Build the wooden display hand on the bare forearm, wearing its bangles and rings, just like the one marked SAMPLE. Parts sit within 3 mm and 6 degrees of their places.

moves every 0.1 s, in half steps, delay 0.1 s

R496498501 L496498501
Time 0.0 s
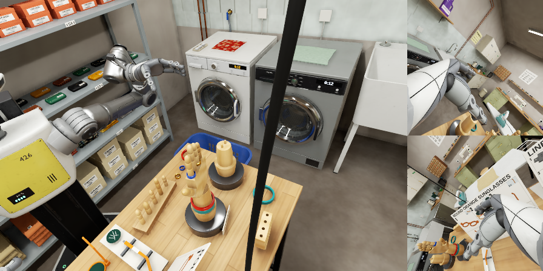C540 R416601281564528571564532430104t509490633i525612635m507613635r489613631e316649264 L459590435562517423422517440104t509510633i525388635m506387635r489387631e406649518

B499503500
B496509500
B492519500
B488529500
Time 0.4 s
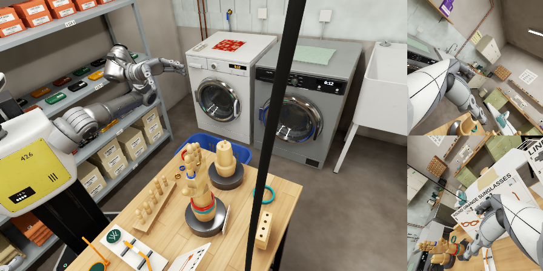C540 R417601283564528571564532430104t509490633i525612635m507613635r489613631e317649265 L459589437562517423422517440104t509510633i525388635m506387635r489387631e406649519

B484538499
B480545499
B478552499
B476557500
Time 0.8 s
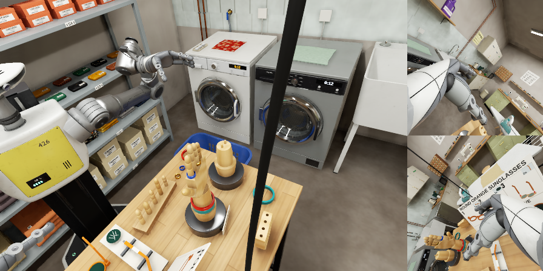C540 R425601300564528571564532430104t509490633i525612635m507613635r489613631e323649280 L467589454562517423422517440104t509510633i525388635m506387635r489387631e413649534

B474561500
B473564499
B472565499
B473564499
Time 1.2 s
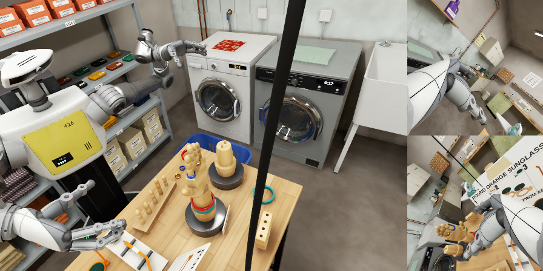C540 R436601325564528571564532430104t509490633i525612635m507613635r489613631e335649305 L479590479562517423421517440104t509510633i525388635m506387635r489387631e425649558

B474561500
B476557500
B478552500
B481546499
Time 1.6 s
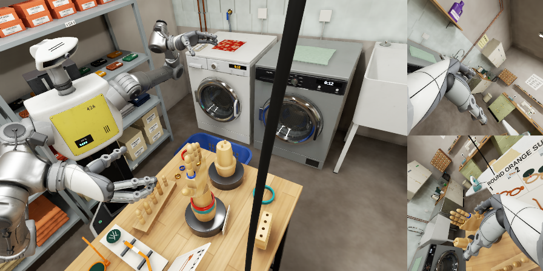C540 R448601350564528571564532430104t509490633i525612635m507613635r489613631e346649330 L491590504562517423421517441104t509510633i525388635m506387635r489387631e437649584

B484538499
B487529500
B491519500
B496510500
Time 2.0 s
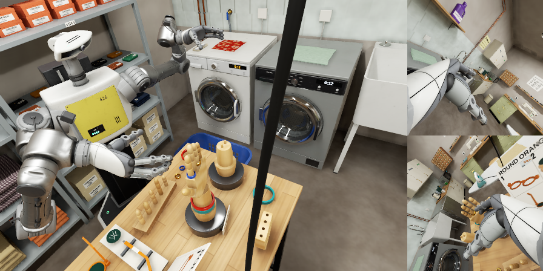C540 R455601365565528571563532430104t509490633i525612635m507613635r489613631e354649346 L498590519562517423421517441104t509510633i525388635m506387635r489387631e445648600

hold
hold
hold
hold
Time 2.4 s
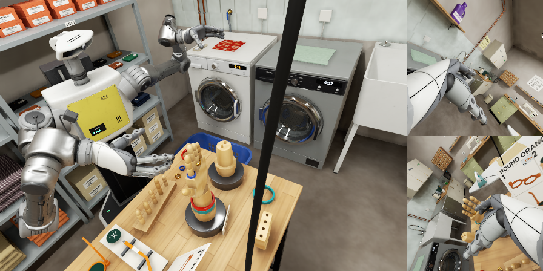C540 R455601365565528571563532430104t509490633i525612635m507613635r489613631e355649349 L499589519562517423421517441104t509510633i525388635m506387635r489387631e446648602

hold
hold
hold
hold
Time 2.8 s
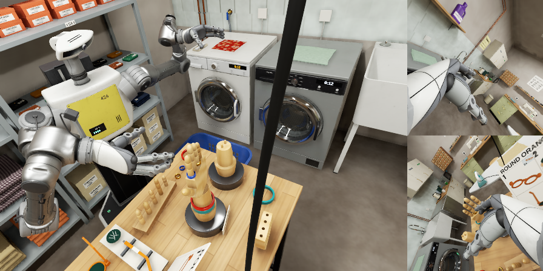C540 R455601366565528571563532430104t509490633i525612635m507613635r489613631e355649349 L499590520562517423421517441104t509510633i525388635m506387635r489387631e446649602

L496498501i499500500m500503500
Li497500500m499521497r499514501
Li494500500m499551481r499542493
Li493500500m500559454r500565465
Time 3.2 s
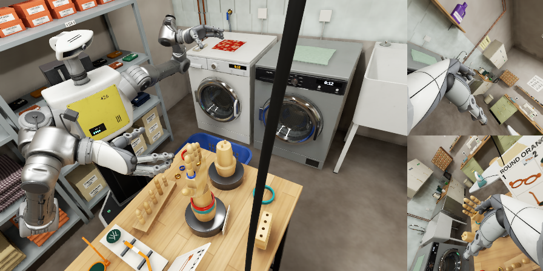C540 R455601366565528571563532430104t509490633i525612635m507613635r489613631e355649349 L499590520562517423421517441099t509510633i523387635m506402634r488396632e446649602

Lm501540451r501551445
Lm501514466r502525454
hold
Lr501501493
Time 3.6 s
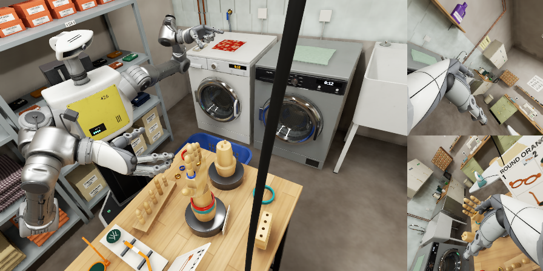C540 R455601366565528571563532430104t509490633i525612635m507613635r489613631e355649349 L499590520562517423421517441073t509510633i517389635m506453582r489456578e446649602

Lt500497501i499501500r500500494
L502506489500504502500t501494501i499504501
L510516472503510504500i500504500
L518530450505518507500t501496500
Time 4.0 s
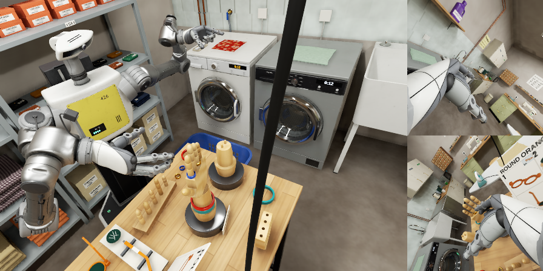C540 R455601366565528571563532430104t509490633i525612635m507613635r489613631e355649349 L499591518560517422420516442066t509506634i516394636m506453581r489457571e446649602

L526542435508524509500t501497500i500499499
L531550426508526511500t501497500
L532554420510528511500i499495498
L531554418510526509500t500493501i500499500m500500499
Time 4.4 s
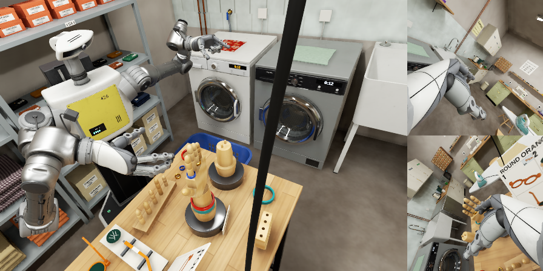C540 R455601366565528571563532429104t509490633i525612635m507613635r489613631e355649349 L505601504545526414410513457059t510501634i516399637m506453581r489457571e450649600

L531554418510526509500t500501500i500491498e529478489
R496498501 L531554418509524507500t500501499i500495498e532470487
L531554418509522507500i500498498e538466484
L529554416507520505500i500500499e543462477
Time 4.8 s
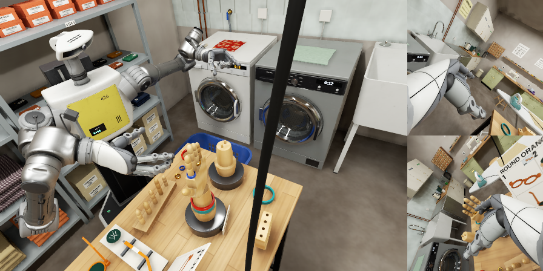C540 R455601366565528571563532429104t509490633i525612635m507613635r489613631e355649349 L512613486527534410404510475060t510500634i516395636m506453580r489457571e456645597

L529554414507516505500
L527556415505514503500i500496498
L527554415505512503500i500496498
L525554415504510501500t500484501i500507501m500500499r500500499
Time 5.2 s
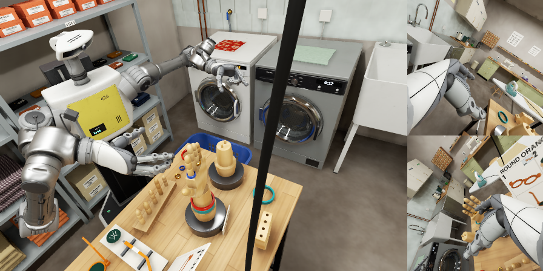C540 R455601366565528571563532429104t509490633i525612635m507613635r489613631e355649349 L518625467514538409401507487059t510501633i516399637m506453580r489457571e465636591

L522552411504508501500t500500501i500491498m501500500r500500499
L521548416502506502500i500492498m500500501r500500501
L518542424502504502500t499508499i500491497r500500501
L518540426504504501500e557534430
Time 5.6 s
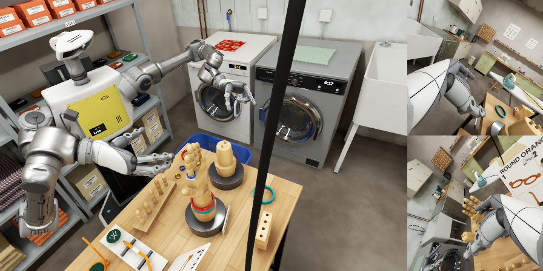C540 R455601366565528571563532429104t509490633i525612635m507613635r489613631e355649349 L523637449508540409400506494058t510499634i517396637m507453580r489457571e477624580

L517542420504508501500e556588422
L517548408504510501500
L517548404506512501500
L514542400508516501500t501485501i500506501m500500498r500500499
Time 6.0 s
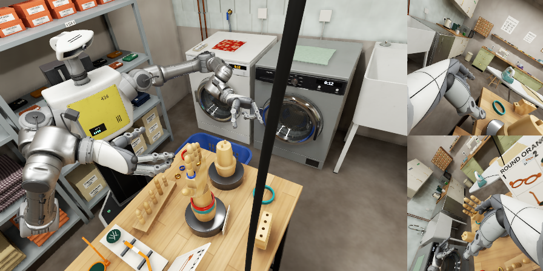C540 R456601366565528571563532429104t509490633i525612635m507613635r489613631e355649349 L527647431503543410400505499058t510501634i517399637m506453580r489457571e488635564

L514540402511518502500t502469499i501523501m500500496r500500497
L516542402511520502500t503458496i502536499r500500497
L516542402511522502500t498514499i499482496m500500502r500500501
L516542402512524502500i498470496
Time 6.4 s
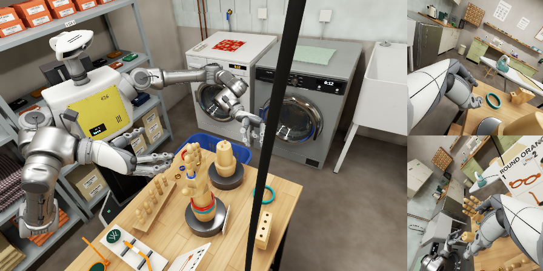C540 R455601366565528571563532429104t509490633i525612635m507613635r489613631e355649349 L530657411489550414401503514009t516468633i518431639m506453577r489457569e496645545

L518540402514526502500t497520502i498478498
L517538404514526500500t503480499i499519498
L516534410514526500500t504477500i500522498
L512530425512524500500t502488499i500509497
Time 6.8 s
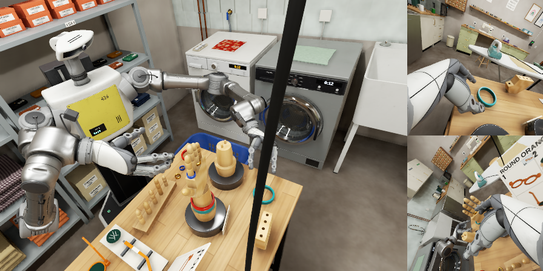C540 R455601366565528571563532429104t509490633i525612635m507613635r489613631e355649349 L534666391473558423405499532030t513482635i516418639m506453580r489457571e500647524

L507520446508518499500t499503500i500496498
L500512465504510497500t499509500i500491499
L497504484502504498500t498510500i500490500
Lt498511500i500489500
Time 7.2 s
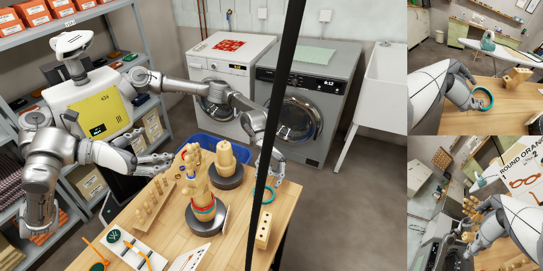C540 R455601366565528571563532430104t509490633i525612635m507613635r489613631e355649349 L535671381465563431410497543030t513481635i516417636m506453580r489457571e500650509

Lt498511500i500489500
Lt498511499i500489499
Lt498511499i500489500
hold
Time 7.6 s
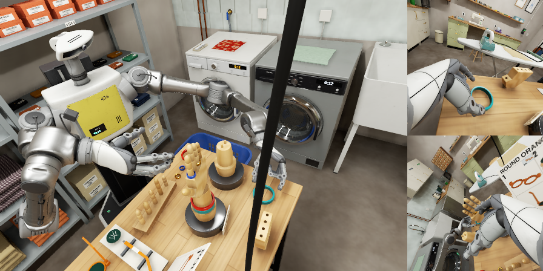C540 R455601366565528571563532430104t509490633i525612635m507613635r489613631e355649349 L535671381465563431410497543050t511494634i516403635m506453580r489457571e500651508

L496494503
hold
hold
hold
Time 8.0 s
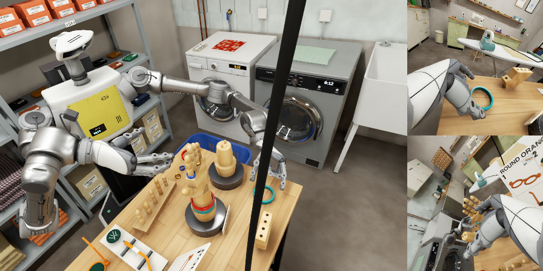C540 R455601366565528571563532430104t509490633i525612635m507613635r489613631e355649349 L535671381465563431410497543059t510500634i516397636m506453580r489457571e500650508

L493510493
L488522486
L485528480
L485526482t500498500
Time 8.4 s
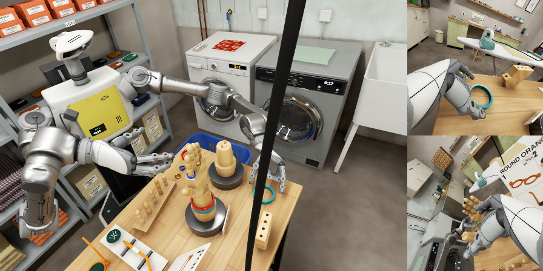C540 R455601366565528571563532430104t509490633i525612635m507613635r489613631e355649349 L534674379465563431410497543059t510500634i516397636m506453580r489457571e499652507

L488518488t501494500i500504500
L493510493500498500500t501491500i500507499
Lt502490500i500510499
L496500499t501495500i500509500
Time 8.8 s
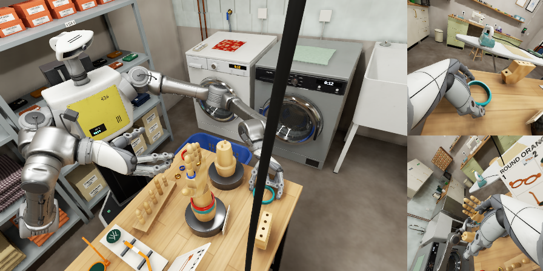C540 R455601366565528571563532430104t509490633i525612635m507613635r489613631e355649349 L533678376465563430410497543049t511494634i516403635m506453580r489457571e499654505

Lt501495500i500504500
Lt500493500i500508500m500500499
Lt501484499i501516499m500500496r500500497
Lt501477498i502523498
L498496500t501477498m500500497r500500497
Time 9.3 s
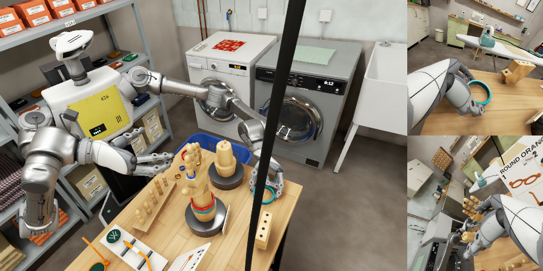C540 R455601366565528571563532430104t509490633i525612635m507613635r489613631e355649349 L532678376465563431410497542044t512491634i516408635m506453578r489457569e499654505

L498484500t502475497i502523498m500500497r500500497
L498470500t501475497m500500497r500500497
L494454501t501475498m500500497r500500497
L490442504500502500500t501476498m500500497r500499497
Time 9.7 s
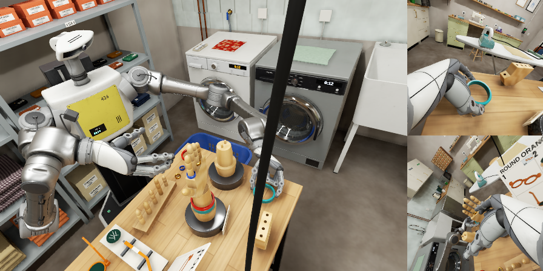C540 R455601366565528571563532430104t509490633i525612635m507613635r489613631e355649349 L533674376465563430409497542044t512490634i517408635m506453574r489457566e499652505

L485424510500504500500t501476498m500500497r500499497e507472503
L476410516500504500500t501476497m500500497r500499497e509464507
L469400519500506500500t501476497m501500497r500499498e510460509
L465396522500508500500t501476497r500499498
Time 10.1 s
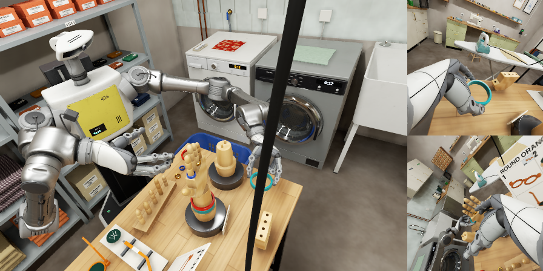C540 R455601366565528571563532430104t509490633i525612635m507613635r489613631e355649349 L529658378464563431410497544043t512490634i517408635m507453570r489455562e501645507

L464398526500508500500t501476497m500499498r500499499
L458400531500510500500t501476497r500498499
L452410538500510500500t501476497
L445424547500510500500t501476497
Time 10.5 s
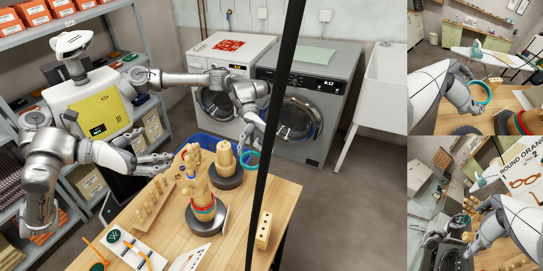C540 R455601366565528571563532430104t509490633i525612635m507613635r489613631e355649349 L521638384460563433413497549044t512490634i517408635m507452568r489454560e503636511

L436448555500512500500t501476497
L430472558502512502500t501476497
L438490553500510502500t501476497
L448502543500508502500t501476497
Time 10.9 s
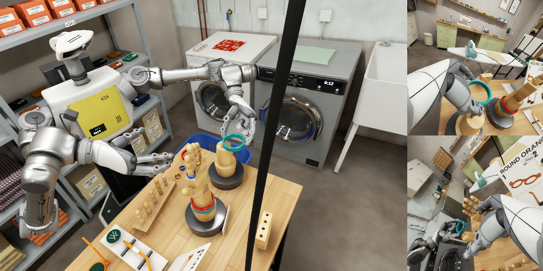C540 R455601366565528571564532430104t509490633i525612635m507613635r489613631e355649349 L508629396456563436416497555044t512490634i517408635m507452568r489453560e503630521

L464510530t501476497
L475510518t501476497
L487506508500504500500t501476497
Lt501476497
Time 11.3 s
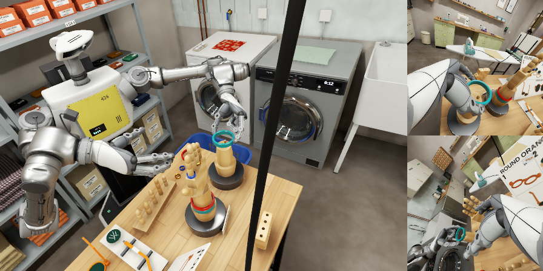C540 R455601366565528571563532430104t509490633i525612635m507613635r489613631e355649349 L502631401454563437418497557044t512490634i517408635m507452568r489453560e502630529

L496500501t501476497
Lt502476497
L496502501t502476497
L498518502500500502500t502476497
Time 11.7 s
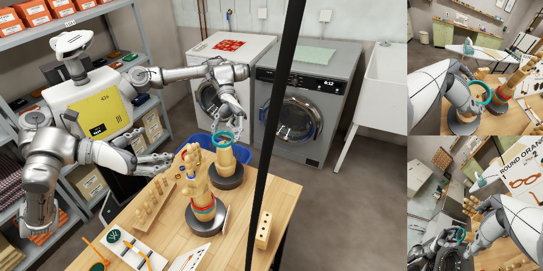C540 R455601366565528571563532430104t509490633i525612635m507613635r489613631e355649349 L502631402453563438419497558044t512490634i517408635m507452568r489453560e502630530

L498540502t502476497
L498556502t502476497
L498560502t502476497
L496560501t502476497
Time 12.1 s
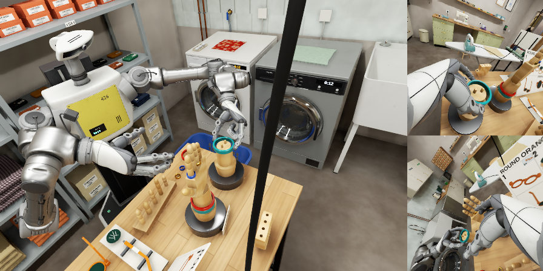C540 R455601366565528571563532430104t509490633i525612635m507613635r489613631e355649349 L502640402453562438419496558044t512490634i517408635m507452568r489453560e501634531

L496560501t502476497
L498556500t502476497
L498548500t502476497
L496532501t502476497
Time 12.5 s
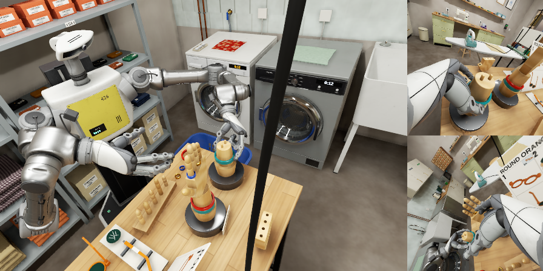C540 R455601366565528571563532430104t509490633i525612635m507613635r489613631e355649349 L502653402453562438419496558044t512490634i517408635m507452568r489453560e500640533

L496520501t502476497
Lt502476497
Lt502476497
Lt502477497
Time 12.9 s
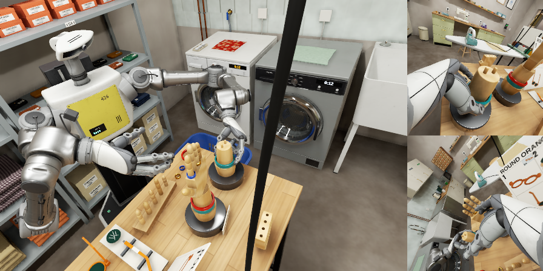C540 R455601366565528571563532430104t509490633i525612635m507613635r489613631e355649349 L502657402453562438419496558044t512490634i517408635m507452568r489453560e500642534

Lt502477497
Lt501482499i500518499
Lt500494500i500506500
L498496500t500501500i500499500
hold
Li500499500
Lt500501500
Lt499503500i500497500
Lt499507500i500493500m500501504r500502503
Lm500501507r500503507
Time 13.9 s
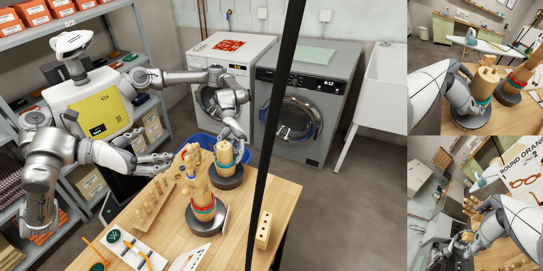C540 R455601366565528571563532430104t509490633i525612635m507613635r489613631e355649349 L502657402453562438419496558050t511494634i517404635m507452568r489453560e500642534

Li500497500m500502508r500503507
L496494501t500501500m500500507r500501506
L496480499m500500505r500500504
L496468499t500502500i500498500r500500503
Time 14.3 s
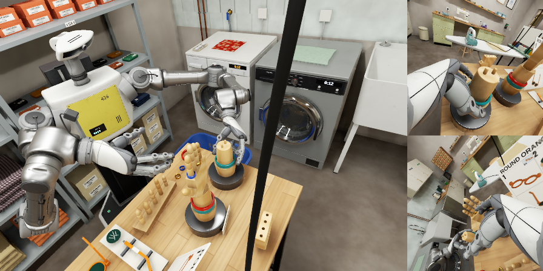C540 R455601366565528571563532430104t509490633i525612635m507613635r489613631e355649349 L502656402453562438419496558056t511499634i517399635m507453577r489456568e500642534

L499470506m500500502
L501482516
L504492536r500500501
L505500556
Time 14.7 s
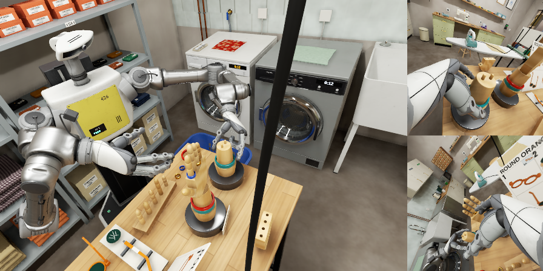C540 R455601366565528571563532430104t509490633i525612635m507613635r489613631e355649349 L502651404453562438419496558059t510500634i516397635m507453580r489456571e500639534

L497508571502500500500
L485514580
L462522575502500498500
L440528567
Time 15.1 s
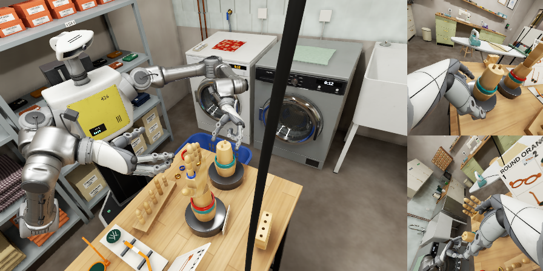C540 R455601366564528571564532430104t509490633i525612635m507613635r489613631e355649349 L501654419454563438418496557059t510501634i516397635m507453580r489456571e496636548

L422534553
L412538545
L407538539
L409538539
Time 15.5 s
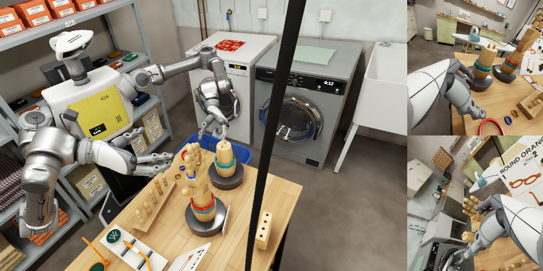C540 R455601366565528571564532430104t509490633i525612635m507613635r489613631e355649349 L486661430454564438418497557059t510501634i516397635m507453580r489456571e490629562

L419536538500502502500
L434532531
L453524522
L472518513500500500500
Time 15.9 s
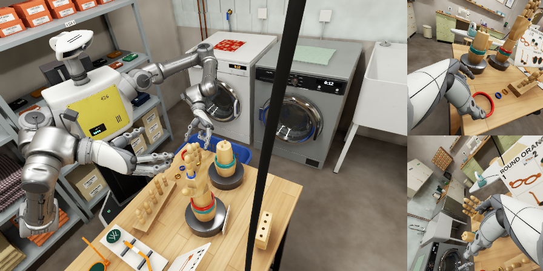C540 R455601366565528571564532430104t509490633i525612635m507613635r489613631e355649349 L470669437454563438418496557059t510501634i516397635m507453580r489456571e487626568

L485508505
hold
hold
hold
L493510493500502500500
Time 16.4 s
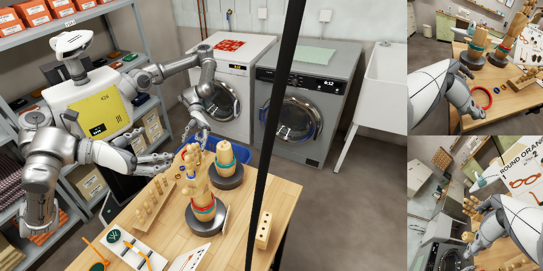C540 R455601366565528571563532430104t509490633i525612635m507613635r489613631e355649349 L468671438454563438418496557059t510501634i516397635m507453580r489456571e486628569

L488522486
L485528482
L485526484t500499500i500502500
L488520488t501496500i500506500
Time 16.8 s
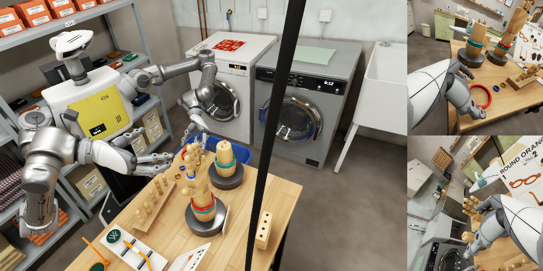C540 R455601366565528571563532430104t509490633i525612635m507613635r489613631e355649349 L466675436453563438419496558059t510501634i516397635m507453580r489456571e487635566

L491512493t501492500i500509500
L493504497t502490500i500510500
Lt502491500i500506500
Lt501496500i500505500
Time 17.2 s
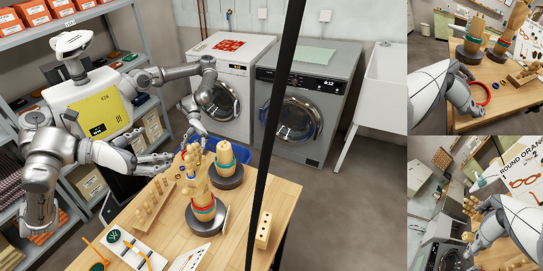C540 R455601366565528571563532430104t509490633i525612635m507613635r489613631e355649349 L465678434453563438419496558048t511494634i517406635m507453580r489456571e488641564

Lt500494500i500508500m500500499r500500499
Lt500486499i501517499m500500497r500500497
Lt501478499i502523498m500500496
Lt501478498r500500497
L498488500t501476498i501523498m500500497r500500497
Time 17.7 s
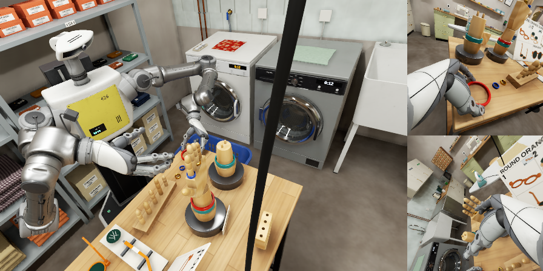C540 R455601366565528571563532430104t509490633i525612635m507613635r489613631e355649349 L465678434453563438419496558045t512492634i517409635m507453577r489456569e488641564

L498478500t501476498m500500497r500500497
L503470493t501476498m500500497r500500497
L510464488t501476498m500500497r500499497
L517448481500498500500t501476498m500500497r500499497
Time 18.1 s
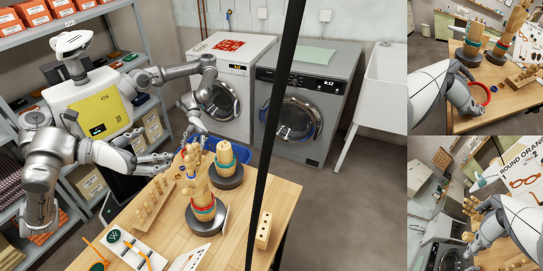C540 R455601366565528571563532430104t509490633i525612635m507613635r489613631e355649349 L466674433453563438419496558044t512492634i516409636m507453573r489456565e488638564

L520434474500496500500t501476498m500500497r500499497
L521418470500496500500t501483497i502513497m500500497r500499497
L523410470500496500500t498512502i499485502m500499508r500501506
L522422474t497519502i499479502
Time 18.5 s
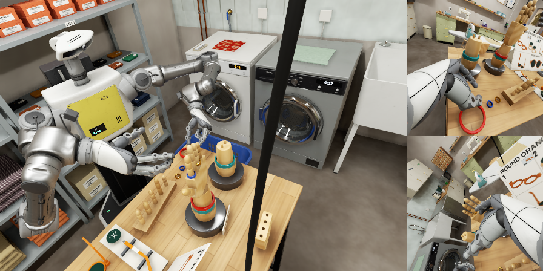C540 R455601366565528571563532430104t509490633i525612635m507613635r489613631e355649349 L471659427454563437417496556009t516468632i518432633m507453570r489455561e492634559

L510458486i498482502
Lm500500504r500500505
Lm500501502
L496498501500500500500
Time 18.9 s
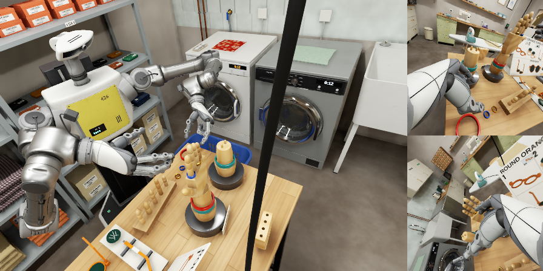C540 R455601366565528571563532430104t509490633i525612635m507613635r489613631e355649349 L473651425455563437417496555039t512487634i516411636m507452580r489456570e494631555

L497502505
L492518515500506500500t499503500i500496500
L489536530500512498500t499506500i500493500
L484552541500520498500t498509500i500490500
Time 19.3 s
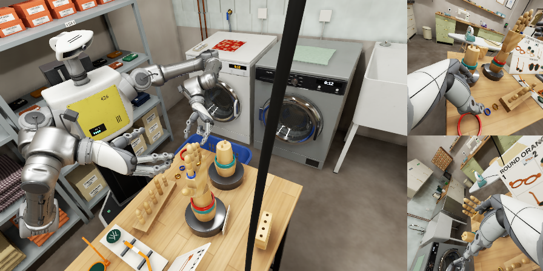C540 R455601366565528571563532430104t509490633i525612635m507613635r489613631e355649349 L472654427453563438418496558042t512489634i516409636m507453580r489456571e493630557

L481560546500524498500t498510500i500490500
L483558543498522500500
L487548533498514500500
L489536520498508500500
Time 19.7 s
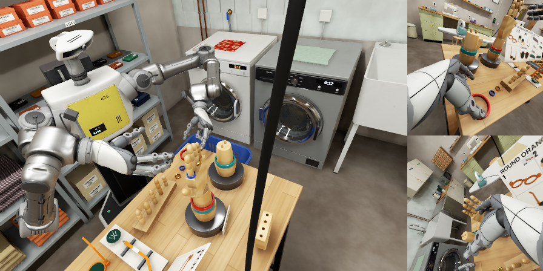C540 R455601366565528571563532430104t509490633i525612635m507613635r489613631e355649349 L469666436445563446428497569058t510500634i516398636m507453580r489456571e488629566

L489522510
L492510503500502502500
hold
hold
